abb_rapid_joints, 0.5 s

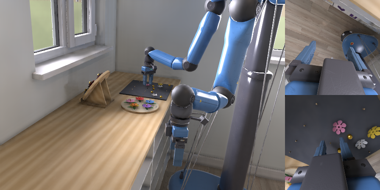R joints 39 11 89 0 -100 14, 410 -486 45, 0 0 -100, -81 -59 0, 42. L joints 47 3 107 0 -111 -47, 329 487 92, 0 0 -100, 0 -100 0, 94. Torso joints 713. Base. Camera 478 1282 603, -2 -94 -35, -100 0 6
T_ROB_R: MoveAbsJ [39.4,11.4,88.9,0.1,-100.4,14.2], vmax, fine, tool0;
T_ROB_R: g_MoveTo 41.8;
T_ROB_L: MoveAbsJ [47.5,3.4,107.4,0.0,-110.9,-47.4], vmax, fine, tool0;
T_ROB_L: g_MoveTo 94.0;
Set_torso [712.7];
Set_base [0.0,0.0,0.0];

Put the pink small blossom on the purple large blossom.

T_ROB_R: MoveAbsJ [43.0,15.5,83.3,-0.1,-98.5,-27.3], vmax, fine, tool0;
Set_base [0.0,-0.2,0.0];
